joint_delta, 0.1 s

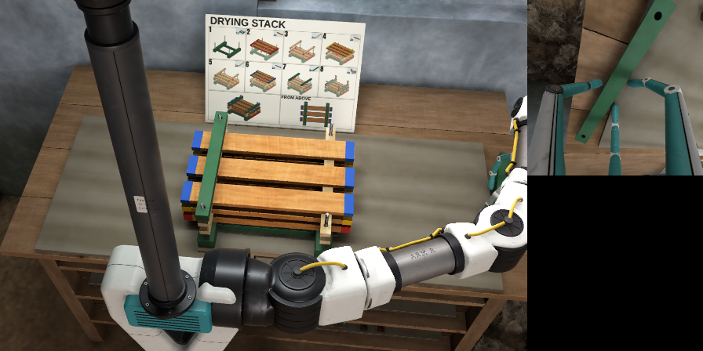R joints 88 72 -85 57 99 -89 -92, 521 -695 28, 0 18 -98, 22 96 17, 57, tips 0 -35 200, 30 18 199, -30 17 199. Torso joints 282. Base. Camera -393 -212 1302, 59 7 -81, 10 -99 -1

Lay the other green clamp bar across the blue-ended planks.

R500500500500500500500489t500509500i494496501m507496500 B500500500
